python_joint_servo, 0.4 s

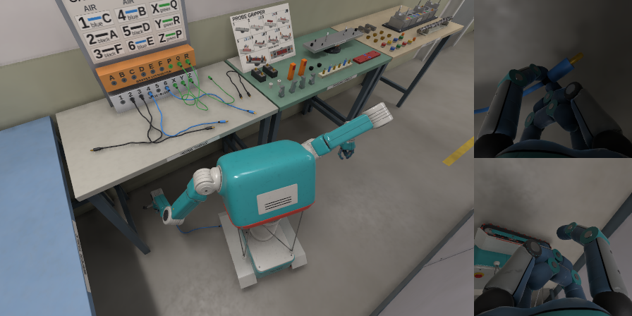R joints 58 147 -92 126 -66 50 -6, 164 -595 507, -28 -1 -96, -94 18 28, 0, tips 0 18 95, 15 0 123, 0 -16 66, -15 0 123. L joints 19 38 8 65 -148 58 46, 392 597 129, 10 17 -98, 52 83 20, 0, tips 0 -18 95, 16 0 125, 0 16 67, 2 0 115. Torso joints 17. Base. Camera -453 334 1597, 59 -21 -78, -32 -95 1
right.servo_j([1.021, 2.561, -1.603, 2.195, -1.156, 0.869, -0.104])
right.gripper.move(0.000)
right.move_thumb(0.000, 0.018, 0.095)
right.move_index(0.015, 0.000, 0.123)
right.move_middle(0.000, -0.016, 0.066)
right.move_ring(-0.015, 0.000, 0.123)
left.servo_j([0.336, 0.661, 0.137, 1.136, -2.590, 1.019, 0.798])
left.gripper.move(0.000)
left.move_thumb(0.000, -0.018, 0.095)
left.move_index(0.016, 0.000, 0.125)
left.move_middle(0.000, 0.016, 0.067)
left.move_ring(0.002, 0.000, 0.115)
torso.move(0.017)
base.move(0.000, 0.000, 0.000)

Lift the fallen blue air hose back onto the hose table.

right.move_thumb(0.000, 0.023, 0.084)
right.move_middle(0.000, -0.016, 0.075)
left.servo_j([0.355, 0.674, 0.140, 1.103, -2.576, 1.010, 0.776])
left.move_thumb(0.000, -0.024, 0.085)
left.move_index(0.003, 0.000, 0.118)
left.move_middle(0.000, 0.017, 0.076)
left.move_ring(0.007, 0.000, 0.112)
